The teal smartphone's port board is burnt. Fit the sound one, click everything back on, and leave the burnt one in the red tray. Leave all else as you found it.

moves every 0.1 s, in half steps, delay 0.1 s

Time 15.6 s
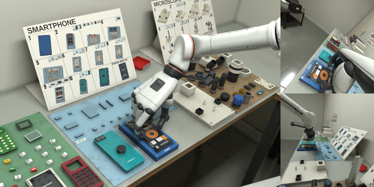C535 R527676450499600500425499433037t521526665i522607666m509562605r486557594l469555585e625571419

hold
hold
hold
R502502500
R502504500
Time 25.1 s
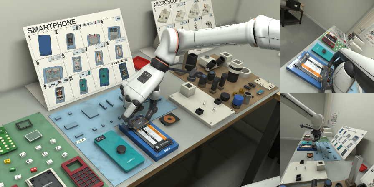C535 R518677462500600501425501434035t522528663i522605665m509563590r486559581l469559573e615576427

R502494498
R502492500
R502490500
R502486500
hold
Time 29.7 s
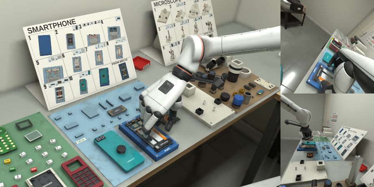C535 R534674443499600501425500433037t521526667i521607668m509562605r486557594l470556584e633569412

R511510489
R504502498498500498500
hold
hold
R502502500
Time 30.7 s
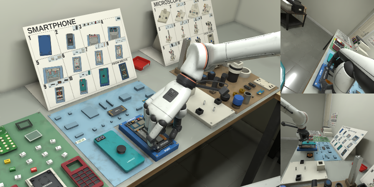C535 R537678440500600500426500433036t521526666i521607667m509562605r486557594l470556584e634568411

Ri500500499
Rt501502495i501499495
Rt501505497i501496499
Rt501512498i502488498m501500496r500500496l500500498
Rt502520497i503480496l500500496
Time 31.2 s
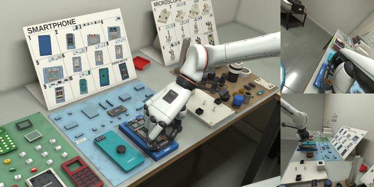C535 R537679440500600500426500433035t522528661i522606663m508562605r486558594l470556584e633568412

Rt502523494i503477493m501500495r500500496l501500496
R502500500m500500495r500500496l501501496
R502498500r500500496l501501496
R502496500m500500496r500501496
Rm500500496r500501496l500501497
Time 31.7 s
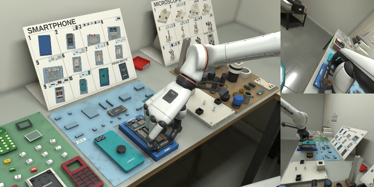C535 R537678440500600500426500433034t522528663i522605664m509562598r486557587l470557578e634568412

R502494500
Rm500500496r499501496l500501497
R502494500m500501496r499501496l500501497
R502496500
Rm500502498r500502498l500501498
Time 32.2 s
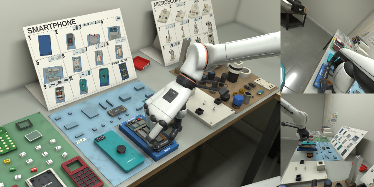C535 R537678440500600500426500433035t522528663i522605664m509562592r486559582l470558574e634568411

R502496500
R502494502
R502492502
R502490500
R502488500
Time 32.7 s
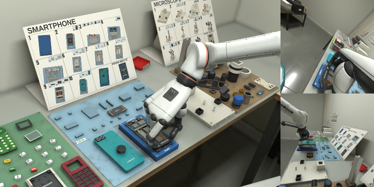C535 R537677440500600500426500433036t522528663i522605664m509564590r486560580l469559572e634568411

R502490500
hold
hold
hold
R509488507t500519495i503482495m500500499r499501499
R518478516t499515496i502486496
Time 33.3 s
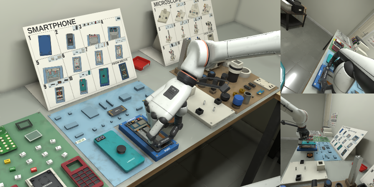C535 R537675440500600500426500433036t522528663i522605664m509564590r486560580l469559572e635568411

R531480531t499512497i502489497
R545490544t500510497i502490498
R554500555t500509497i501492498
R558508558500498498500t500508498
R561522560t500507498i500493498
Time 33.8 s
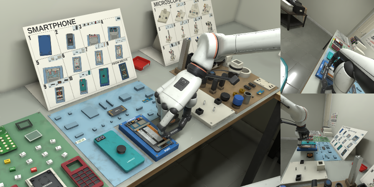C535 R546672449499600500425499433036t521528663i522605664m509564589r485561579l469559572e638568410

R558530556i501494499
R549538547502498498500t501506499
R536540532
R522536518i500495499m500500501l500500501
R511526509r500500501
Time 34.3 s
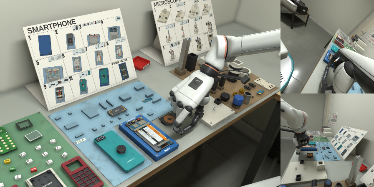C535 R560680462499600500427499432036t521528663i522605665m509564589r485561579l469559572e636568415

R504518504t500505499
R502512500m500500501
Rl501499501
hold
R502500500
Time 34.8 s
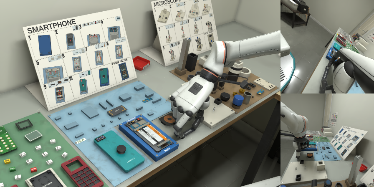C535 R561685463500600500427500432036t521528663i522605665m509564590r486561580l468559573e635569417

hold
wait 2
Rt500503499i500497499
Rt500499500i500499500
Rt500499502i500501502
Rt500498504i500502504
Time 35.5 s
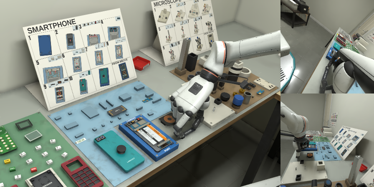C535 R561685463500600501427500432036t521527663i522605664m509564590r486561580l469559573e635569417

R504500500t500499503
hold
R502502500t500499501i500501501
R502500500t500499501
R502498500t500498502i500500501
R502494500t500497502
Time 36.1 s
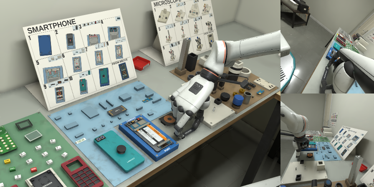C535 R561684463500600501427501432038t521527666i521608669m509564590r486561580l469559573e635569417

R502488500
R502480500m500500501r500500501l500500501
R494474499t500501498i500499498m500496513r500496513l501497511
R482470498
R461472496m500499511r500498510
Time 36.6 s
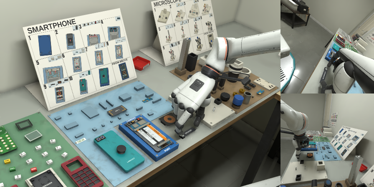C535 R561681463500600501427500432039t522524668i521607669m509562594r486559584l469557576e636569416

R441476492m500502505
R423480490l501500501
R415486491
R415492491500502502500
R412496489
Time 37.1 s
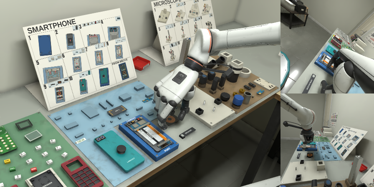C535 R544675462501600501427501432037t521526666i521607667m509562606r486557594l470555585e630570419

R416500489500502504500
R427504492500502504500
R445508494500502504500
R463510496
R480508498500502504500
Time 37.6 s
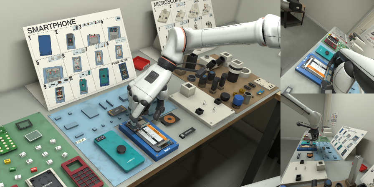C535 R523676459502600500426501433037t521526666i521607667m509562606r486557594l470555585e618574425

R494502499
hold
hold
hold
R502502500
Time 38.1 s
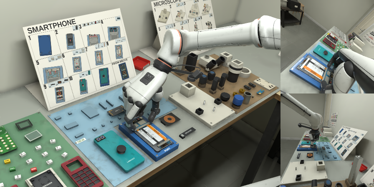C535 R520677459500600500425500434037t521526666i521607667m509562606r486557594l470555585e617575425

R502504500
R502506500
R502508500t500502496i500498496
R502508498t500506499i500495499m500500498r500500499l500500499
R502506498t501509499i501492499m500500496r500500496l500500497
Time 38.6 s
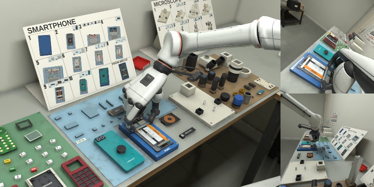C535 R520679459500600500425500434037t521526665i521606666m509562606r486557594l470555585e617575426

Rt501509498i501492498m500499495l501500496
Rt501510497i501492497m500500495r500500496l501501496
Rt501509497i501492497m500500495r500501496l501501497
Rt501510498i501491498l500501497
R502504500t501511498m500500497r500501497
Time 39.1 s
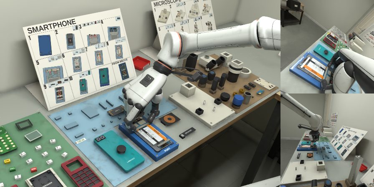C535 R520679459500600501425500434033t521528664i522604665m509562599r486557589l470556580e616575426

R502502500t501512497i502490497r500501497l500501498
R502500500
R502498500500500502500t501513497i502488497m500501499r500501498
Rt501514496i502487496m500501498l500500499
hold
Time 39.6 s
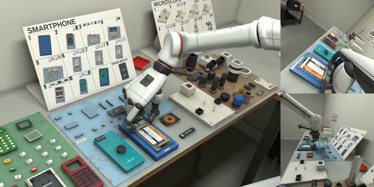C535 R520679459500600501425500434034t522528664i522604665m509563595r486559584l470558577e617575426

R502496500t501516496i502486496r499501499
R502494498
Rt501517495i502484495m500500498r500501498l501501499
R502492500
Rt502519495i503483495r500501498l501501498
R502494500
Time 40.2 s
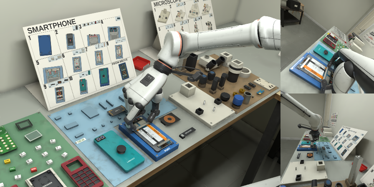C535 R520678459499600501425500434034t522528663i522604665m509563593r486560583l469558575e617575425

R502490498t502520494i503481494m500500499l500500499
R502486500
R502490500t502522494i502480494m500501498r500501499l500500499
Ri503479493r500501498
hold
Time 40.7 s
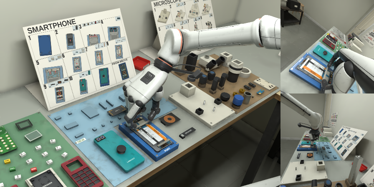C535 R520676459499600501425500434034t522528663i522604665m509563591r486560581l469559574e618574425

hold
R506488515t501518495i502484495m500500499l500501499
R510480535t501514496i502487496
R512480561t501511497i501490497
R517488581t500509498i501492498
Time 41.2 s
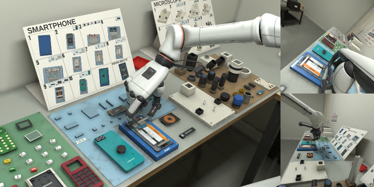C535 R521674464499600501425500434034t522528663i522604665m509564589r486561580l468560572e618575426

R518500597500498498500t501508498i501493498
R518514599t500507498i501494498
R517530583t501506499i501495499
R515542563t500505499
R508542535
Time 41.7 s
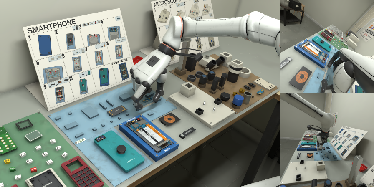C535 R525677488500600500426500433034t522528663i522604665m509564589r486561580l468560572e613581439

R503532514i500496499
R502520500
R504512498t500504499l501499501
Rm500500501
R502498500r499500501
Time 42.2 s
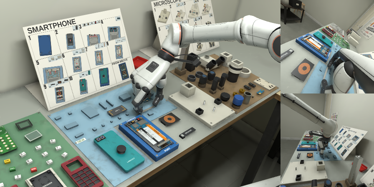C535 R526685491500600500426500433034t522528663i522604665m509564589r486561580l469559573e611585443

hold
hold
Rt500503499i500497499
R504498500t500501500i500499500
R504496500t500500501i500500501
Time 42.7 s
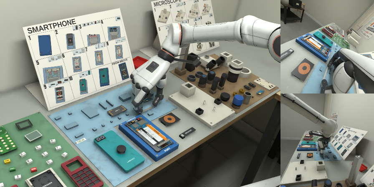C535 R526684491500600501426501433035t521528663i522604665m509564590r485561581l469559573e611584443

Rt500498503i500502503
R502492500
R502488500t500498502m500499505r501498503l501498503
R502482498m500498507r501498506l501497504
R504476496t500502496i500498495m500498514r500497512l501497511
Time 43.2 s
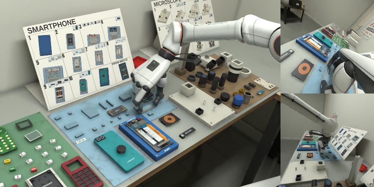C535 R526683492500600501426501433037t521526666i522606668m509563593r486559583l469557575e611584443

R506470483t500504495i500499500
R510468465t500504498i500497500m500500504r500499504l501500504
R515474436t501502496i501499497m500501502r500500502l500500501
R521480413t500501500i500498497m499500500r500500499
R526486401t500502500i500498498m500500496r500501496l501501497
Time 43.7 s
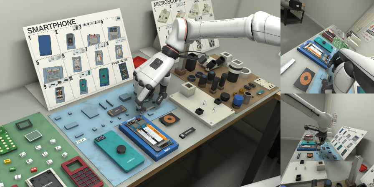C535 R528676481500600501426501433030t522531661i522603664m509562604r486557593l470555584e615579436

R527490397t500499499i500501500m500500501r500500501l501500501
R529496394t500501499i500499499m500500501r500500501l501500500
R527500395t501499496i501501496m500500504r500499503l500500502
R524504405t501500500i500499500m500500501
R522506419t500499498i500501498r500500501l500500501
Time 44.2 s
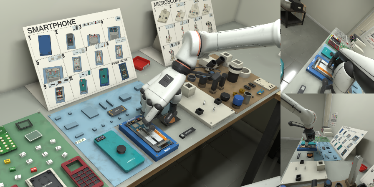C535 R535675453500600502426501433029t522531659i523602661m509562605r486557593l470555584e628570419

R516508444t500499499
R512510463
R506506483
R504502496
hold
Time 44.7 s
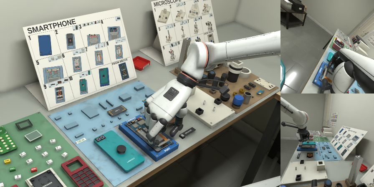C535 R538677442500600501426501433031t522530658i522603660m509562605r486557594l470555585e634568412

hold
R502506502
R502512500
R502512500
R502508500t501502497i501498497
